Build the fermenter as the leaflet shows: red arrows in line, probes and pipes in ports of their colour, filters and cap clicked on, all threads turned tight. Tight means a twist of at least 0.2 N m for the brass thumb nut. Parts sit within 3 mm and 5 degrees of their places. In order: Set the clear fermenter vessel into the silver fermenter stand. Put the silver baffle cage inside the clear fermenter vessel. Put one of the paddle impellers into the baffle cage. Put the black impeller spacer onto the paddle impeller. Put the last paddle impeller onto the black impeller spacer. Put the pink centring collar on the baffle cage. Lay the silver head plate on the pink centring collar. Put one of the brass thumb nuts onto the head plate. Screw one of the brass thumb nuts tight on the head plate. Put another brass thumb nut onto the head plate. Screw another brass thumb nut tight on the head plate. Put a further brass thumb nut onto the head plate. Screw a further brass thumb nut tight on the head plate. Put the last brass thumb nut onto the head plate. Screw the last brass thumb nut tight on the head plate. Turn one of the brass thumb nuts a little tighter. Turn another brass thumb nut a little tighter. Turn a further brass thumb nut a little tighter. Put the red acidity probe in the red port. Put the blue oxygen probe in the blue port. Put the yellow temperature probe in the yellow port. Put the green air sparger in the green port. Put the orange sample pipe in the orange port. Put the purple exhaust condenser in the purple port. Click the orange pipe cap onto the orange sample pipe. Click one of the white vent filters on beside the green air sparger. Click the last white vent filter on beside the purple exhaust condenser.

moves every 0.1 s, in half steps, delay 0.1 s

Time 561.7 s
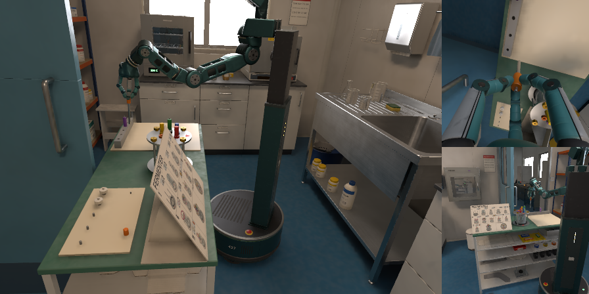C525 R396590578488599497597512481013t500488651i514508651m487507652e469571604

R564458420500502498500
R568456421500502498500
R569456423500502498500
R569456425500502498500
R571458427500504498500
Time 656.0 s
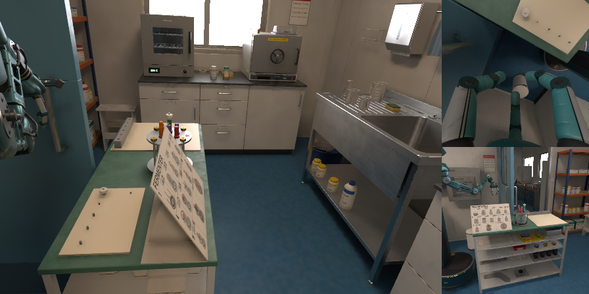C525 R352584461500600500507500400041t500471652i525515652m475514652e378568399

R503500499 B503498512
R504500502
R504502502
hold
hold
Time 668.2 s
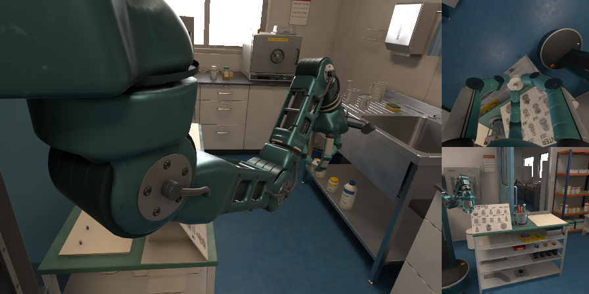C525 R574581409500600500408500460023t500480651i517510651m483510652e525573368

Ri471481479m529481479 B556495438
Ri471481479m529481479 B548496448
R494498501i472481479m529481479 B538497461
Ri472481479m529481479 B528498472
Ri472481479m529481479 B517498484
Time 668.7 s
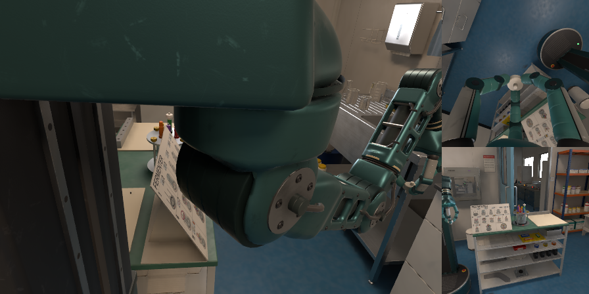C525 R618582387499600500402499479023t500480651i517510651m483510652e564573357

R491496504i472481479m529481479
Ri472481479m529481479 B503498502
Ri472481479m529481479 B505498508
Ri472481479m529481479 B511498515
Ri472481479m529481479 B515499524
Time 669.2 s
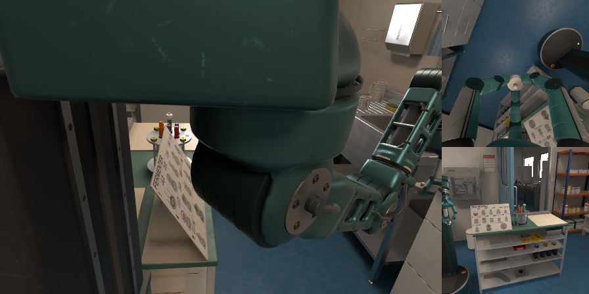C525 R621581388500600500402500479023t500480651i517510651m483510652e571573356

Ri472481479m529481479 B519499532
R503502502i472481479m529481479 B523499540
Ri472481479m529481479 B527500548
Ri472481479m529481479 B531501558
Ri472481479m529481479 B534501565
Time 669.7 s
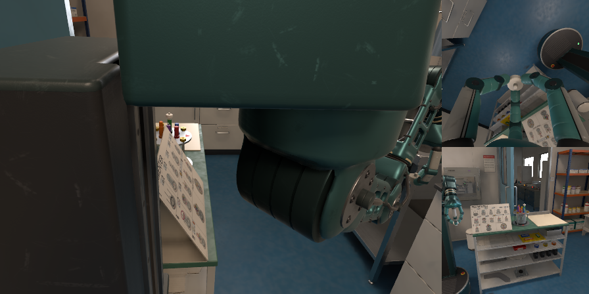C525 R624581403500600500405500468023t500480651i517510651m483510652e577573366

R502502501i472481479m529481479 B538502569
R500502503i472481479m529481479 B541503575
Ri472480479m529481479 B545504580
Ri472480479m528481479 B547504582
Ri472480479m528481479 B550505584
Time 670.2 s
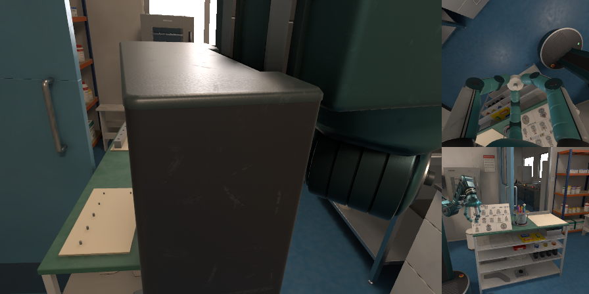C525 R619581433500600500415500447023t500480651i517510651m483510652e582573386

Ri472480479m528481479 B552505587
Ri472480479m528481479 B555506589
Ri472480479m528481479 B556506590
Ri472480479m528481479 B558507592
Ri472480479m528481479 B559507591
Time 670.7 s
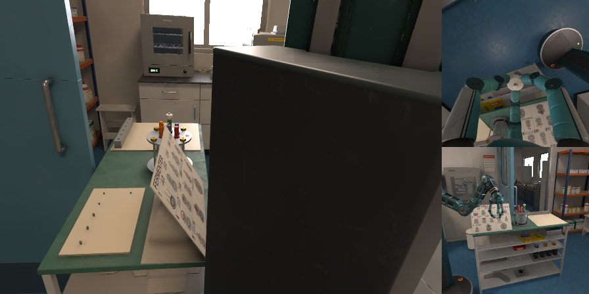C525 R606581466500600500432500427023t500480651i517510651m483510652e583573408

Ri472480479m528481479 B560507591
Ri472480479m528481479 B560507590
Ri472480479m528481479 B561507590
Ri472480479m528481479 B561507588
Ri472480479m528481479 B560507587
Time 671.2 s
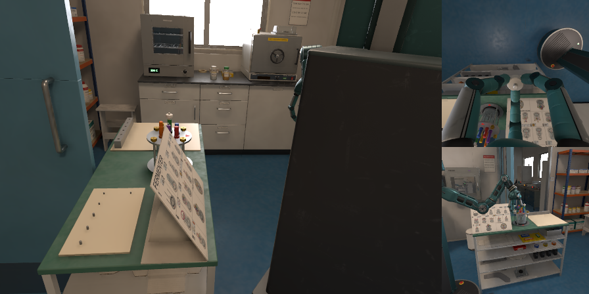C525 R575581502500600500463500407023t500480651i517510651m483510652e573573442

Ri472480479m528481479 B559507586
Ri472480479m528481479 B558506584
Ri472480479m528481479 B557506582
Ri472480479m528481479 B556506581
Ri472480479m528481479 B554506579
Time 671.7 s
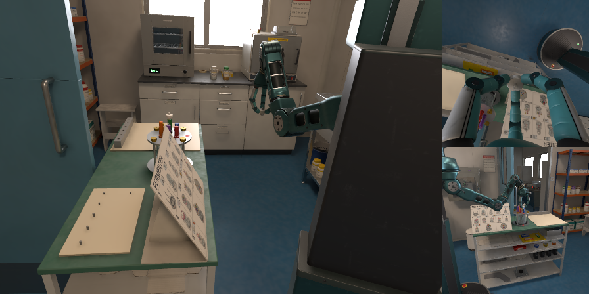C525 R539581523500600500494500400023t500480651i517510651m483510652e556573466

Ri472480479m528481479 B551505574
Ri472480479m528481479 B549505569
Ri472480479m528481479 B547504564
Ri472480478m528481479 B544504560
R502500501i472480478m528481479 B541503555
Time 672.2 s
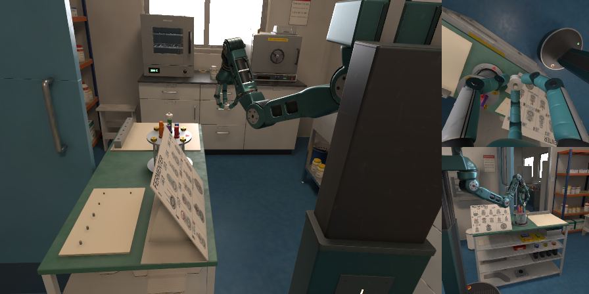C525 R507581531500600500518500402023t500480651i517510651m483510652e540573478

Ri472480479m528481479 B538503550
Ri472480479m528481479 B534502545
Ri472480479m528481479 B530502540
Ri472480479m528481479 B527501533
Ri472480479m528481479 B524501527
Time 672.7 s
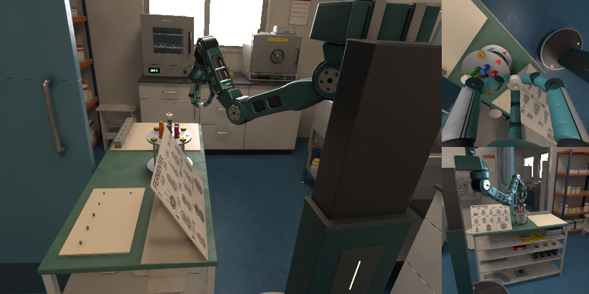C525 R479581532500600500539500408023t500480651i517510651m483510652e520573488

R503498500i472480479m528480479 B519501522
Ri472480479m528480479 B515501518
R503498500i472480479m528480479 B511501513
Ri472480479m528480479 B507500509
Ri472480479m528480479
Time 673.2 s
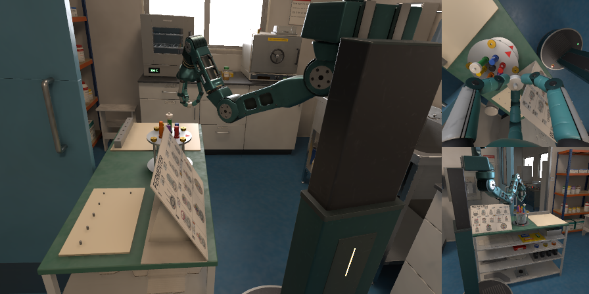C525 R471581533500600500544500410023t500480651i517510651m483510652e515573490

Ri472480479m528480479
Ri472480479m528480479
Ri472480479m528480479
Ri472480479m528480479
Ri472480479m528480479
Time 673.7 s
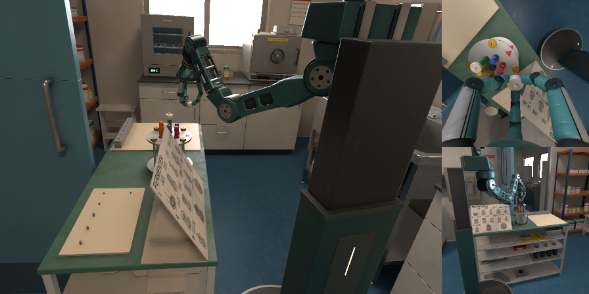C525 R471581532500600500544500410023t500480651i517510651m483510652e514573491

Ri472480479m528480479
Ri472480479m528480479
Ri472480479m528480479
Ri472480479m528480479
Ri472479479m528480479
R494498500i472479479m528480479
R484494499500502500500i472479478m528480479
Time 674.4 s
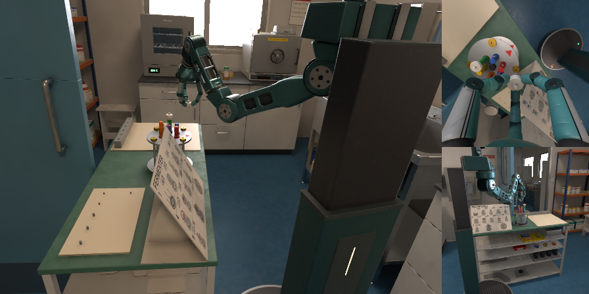C525 R471581532500600500545500411023t500480651i517510651m483510652e514573491

R466498494500504500500i472479478m528480479
R443514492500506500500i472479478m528480479
R426528486500506500500i472479478m528480479
R422536485500506500500i472479479m528480479
R433536487501506501500i472479479m528480479
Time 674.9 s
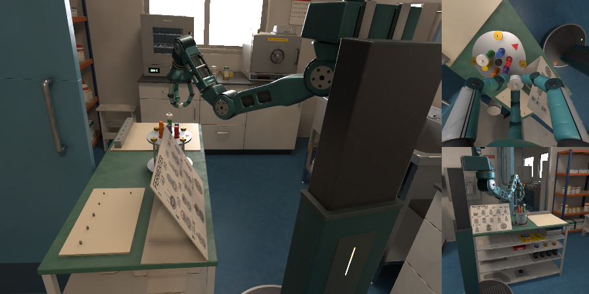C525 R460583531501600499541499409023t500480651i517510651m483510652e510568488

R458536492i472479478m528480479
R482528496i472479478m528480479
R496516499i472479478m528480479
Ri472479479m528480479
R500500500i472479479m528480479
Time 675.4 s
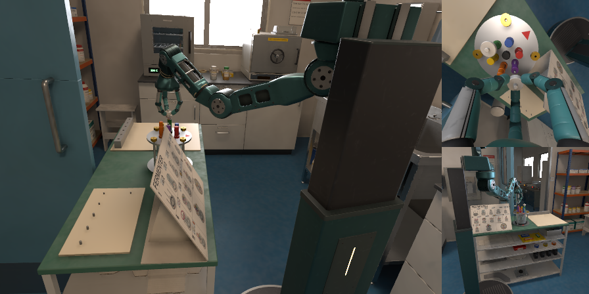C525 R450591529500600500539500408023t500480651i517510651m483510652e507567485

Ri472479478m528480479
R500508500i472479478m528480479
R499524501i472479478m528480479
R499536501i472479479m528480479
R500534500i472479479m528480479
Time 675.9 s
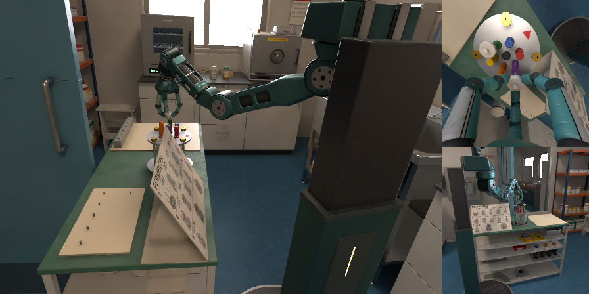C525 R450595529500600500539500408023t500480651i517510651m483510652e508569484

R500526500i472479479m528480479
R500522500i472479478m528480479
R501526499i472479478m528480479
R500530500i472479479m528480479
R500528500i473479478m528480479
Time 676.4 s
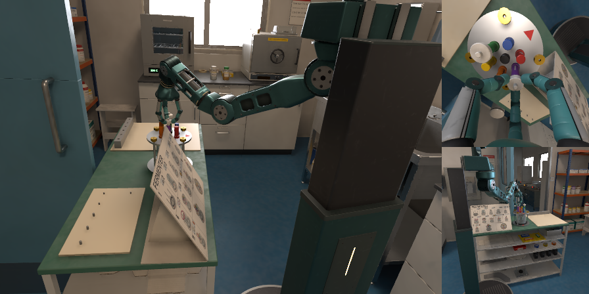C525 R450600529500600500539500408023t500480651i517510651m483510651e509572484

Ri473479479m527480479
Ri473479479m527480479
hold
hold
R500518500
R500510500
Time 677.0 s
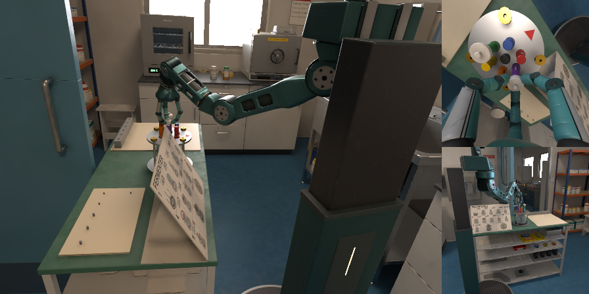C525 R450601529499600501539501408023t500480651i517510651m483510651e509572483

R500504500
R500498500
R500498500
hold
hold
Rt500513494i484491491m516491491
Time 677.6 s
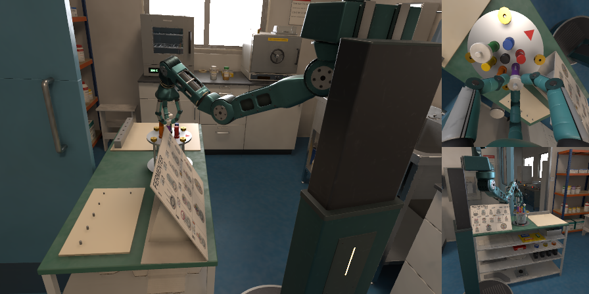C525 R450601529500600500539500408025t500479652i518510651m483510651e509572484

Rt500501500i499500500m501500500
Rt500499500i501500500m499500500
Rt500499500i501500500m499500500
Rt500498499i501501499m499501499
Rt500498499i501501499m498501499
Rt500492500i507504500m492504500
Ri507504501
Rm494503501
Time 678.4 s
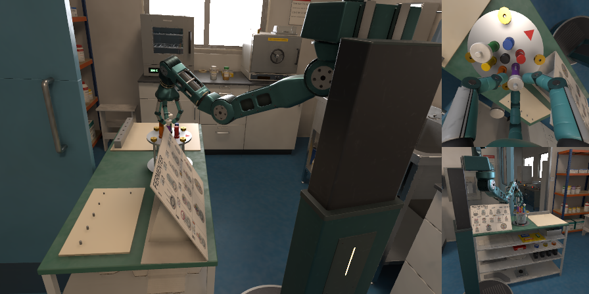C525 R450601529500600500539500408037t500473651i523513651m477513651e509572484

Rt500498501
R500488500i501501501
R500468500
R506446506500502500500
R518434516500504500500
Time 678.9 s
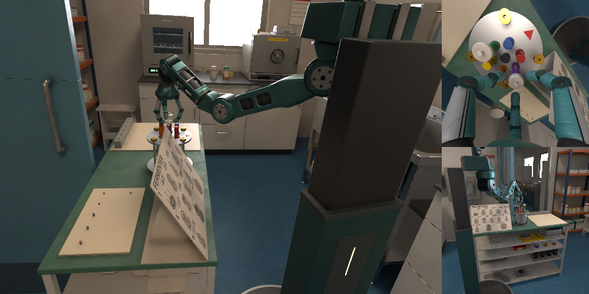C525 R450596529500600500539500408045t500469653i527516652m474515652e508569484

R541442532500510500500
R567464555500516500500
R586484569499522499500
R594488573499522499500
R596486570500522500500
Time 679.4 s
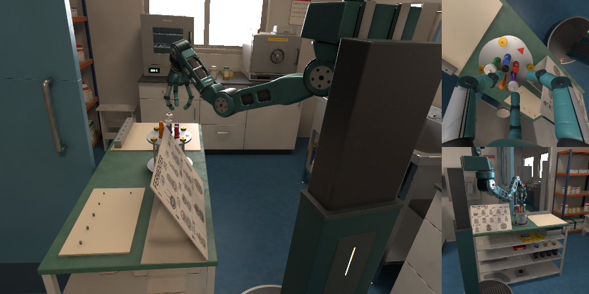C525 R465586540500600500527500404045t500469653i527516653m474515652e513568494

R598486566500524500500
R596486562500524500500
R594486559500522497500
R582494551500520497500
R564506538500516500500
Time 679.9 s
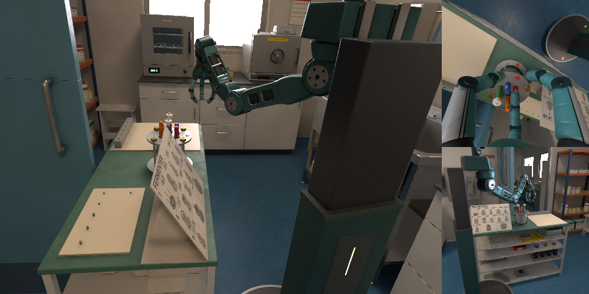C525 R487583555500600500509500400045t500469653i527516653m474515652e522570502

R540514523500510500500
R517508508
hold
hold
R500500500
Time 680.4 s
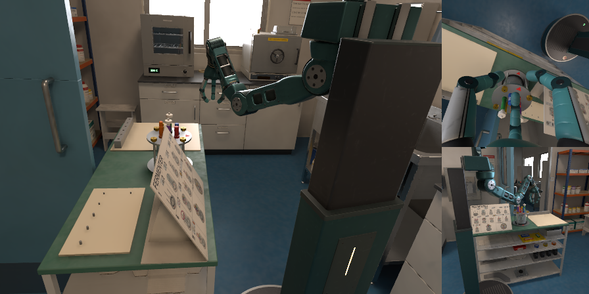C525 R496584561500600500501500400045t500469653i527516653m474515652e527571506

hold
hold
hold
hold
hold
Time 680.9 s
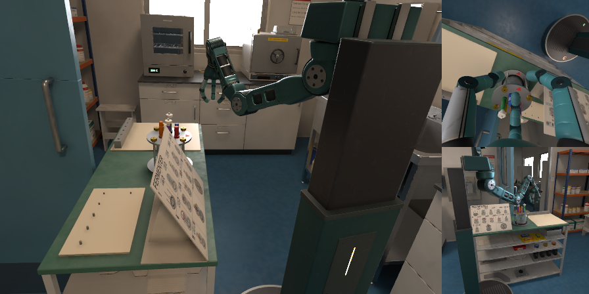C525 R496584561500600500501500400045t500469653i527516653m474515652e527571506

hold
hold
hold
hold
hold
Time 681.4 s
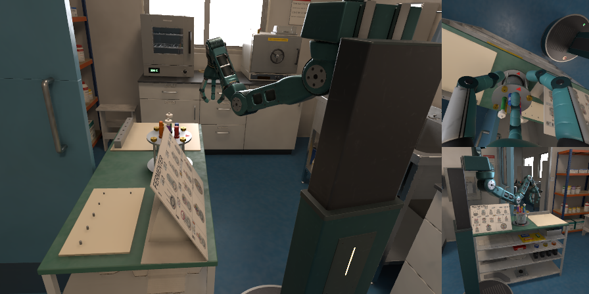C525 R496584561500600500501500400045t500469653i527516653m474515652e527571506

done
